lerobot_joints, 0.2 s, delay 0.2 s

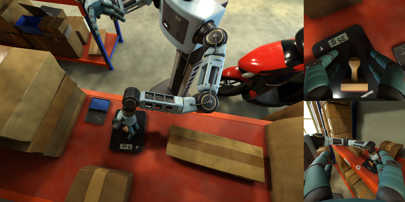R joints 52 33 -17 106 120 -80 55, 426 -59 343, -13 98 -17, 99 13 1, 112, tips 19 -66 131, 19 66 131, -19 66 131, -19 -66 131. L joints 64 46 -61 92 -133 87 -28, 612 283 49, 43 18 -88, 40 -92 0, 73, tips 19 45 131, 19 -45 131, -19 -45 131, -19 45 131. Torso joints 834. Camera 581 489 771, -22 -33 -92, -83 56 0
{"right_j1.pos": 52.1, "right_j2.pos": 32.9, "right_j3.pos": -16.8, "right_j4.pos": 105.7, "right_j5.pos": 120.4, "right_j6.pos": -79.6, "right_j7.pos": 55.0, "right_grip.pos": 100, "right_thumb_x.pos": 18.6, "right_thumb_y.pos": -65.8, "right_thumb_z.pos": 131.2, "right_index_x.pos": 18.6, "right_index_y.pos": 65.7, "right_index_z.pos": 131.2, "right_middle_x.pos": -18.6, "right_middle_y.pos": 65.7, "right_middle_z.pos": 131.2, "right_ring_x.pos": -18.6, "right_ring_y.pos": -65.7, "right_ring_z.pos": 131.2, "left_j1.pos": 64.4, "left_j2.pos": 45.7, "left_j3.pos": -60.9, "left_j4.pos": 91.8, "left_j5.pos": -132.6, "left_j6.pos": 86.7, "left_j7.pos": -28.3, "left_grip.pos": 66, "left_thumb_x.pos": 18.6, "left_thumb_y.pos": 44.6, "left_thumb_z.pos": 131.0, "left_index_x.pos": 18.6, "left_index_y.pos": -44.8, "left_index_z.pos": 131.2, "left_middle_x.pos": -18.6, "left_middle_y.pos": -44.8, "left_middle_z.pos": 131.4, "left_ring_x.pos": -18.6, "left_ring_y.pos": 44.7, "left_ring_z.pos": 131.2, "t1.pos": 834.3}

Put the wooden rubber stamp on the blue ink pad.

{"right_j1.pos": 52.1, "right_j2.pos": 32.9, "right_j3.pos": -16.8, "right_j4.pos": 105.7, "right_j5.pos": 120.4, "right_j6.pos": -79.6, "right_j7.pos": 55.0, "right_grip.pos": 100, "right_thumb_x.pos": 18.6, "right_thumb_y.pos": -65.8, "right_thumb_z.pos": 131.2, "right_index_x.pos": 18.6, "right_index_y.pos": 65.7, "right_index_z.pos": 131.2, "right_middle_x.pos": -18.6, "right_middle_y.pos": 65.7, "right_middle_z.pos": 131.2, "right_ring_x.pos": -18.6, "right_ring_y.pos": -65.7, "right_ring_z.pos": 131.2, "left_j1.pos": 65.0, "left_j2.pos": 44.6, "left_j3.pos": -60.9, "left_j4.pos": 88.7, "left_j5.pos": -132.5, "left_j6.pos": 85.7, "left_j7.pos": -30.0, "left_grip.pos": 66, "left_thumb_x.pos": 18.6, "left_thumb_y.pos": 44.9, "left_thumb_z.pos": 131.0, "left_index_x.pos": 18.6, "left_index_y.pos": -44.6, "left_index_z.pos": 131.1, "left_middle_x.pos": -18.6, "left_middle_y.pos": -44.6, "left_middle_z.pos": 131.3, "left_ring_x.pos": -18.6, "left_ring_y.pos": 44.4, "left_ring_z.pos": 131.1, "t1.pos": 834.3}
